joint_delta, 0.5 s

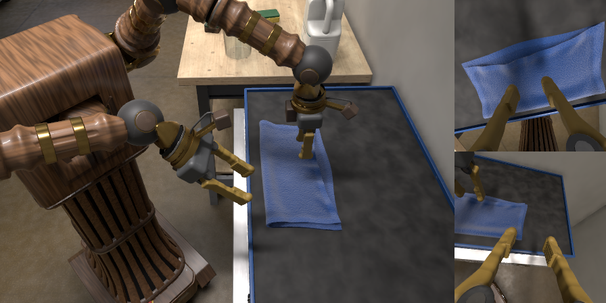R joints 120 8 74 90 80 43 -123, 548 124 1127, 58 49 -65, 63 -77 -1, 45. L joints 139 -8 -27 83 25 -59 16, 533 342 1052, 5 6 -100, 69 -72 -1, 38. Torso joints 384. Camera 804 -142 1613, -50 45 -74, 70 72 -3

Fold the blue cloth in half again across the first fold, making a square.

R574630507591680664431500 L390466527298515409621500
